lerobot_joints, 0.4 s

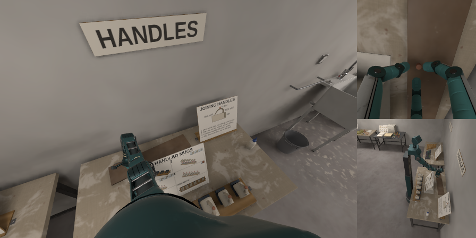R joints -10 37 43 21 -111 32, 509 115 70, 7 2 -100, 94 -35 6, 30, tips 0 -24 152, 20 12 152, -20 12 152. Torso joints 819. Base. Head -22 48. Camera 103 -30 892, 62 -25 -74, -37 -93 0
{"j1.pos": -10.4, "j2.pos": 37.2, "j3.pos": 43.3, "j4.pos": 20.6, "j5.pos": -110.9, "j6.pos": 31.9, "grip.pos": 20, "thumb_x.pos": 0.0, "thumb_y.pos": -23.8, "thumb_z.pos": 152.2, "index_x.pos": 20.2, "index_y.pos": 11.7, "index_z.pos": 152.3, "middle_x.pos": -20.1, "middle_y.pos": 11.6, "middle_z.pos": 151.9, "t1.pos": 818.5, "forward.pos": 0.0, "left.pos": 0.0, "turn_left.pos": 0.0, "pan.pos": -21.9, "tilt.pos": 48.1}

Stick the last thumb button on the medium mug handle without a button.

{"j1.pos": -9.8, "j2.pos": 37.6, "j3.pos": 41.7, "j4.pos": 19.8, "j5.pos": -109.4, "j6.pos": 30.7, "grip.pos": 20, "thumb_x.pos": 0.0, "thumb_y.pos": -23.4, "thumb_z.pos": 152.2, "index_x.pos": 19.7, "index_y.pos": 11.2, "index_z.pos": 152.2, "middle_x.pos": -19.1, "middle_y.pos": 11.6, "middle_z.pos": 151.9, "t1.pos": 818.6, "forward.pos": 0.0, "left.pos": 0.0, "turn_left.pos": 0.0, "pan.pos": -21.9, "tilt.pos": 48.1}
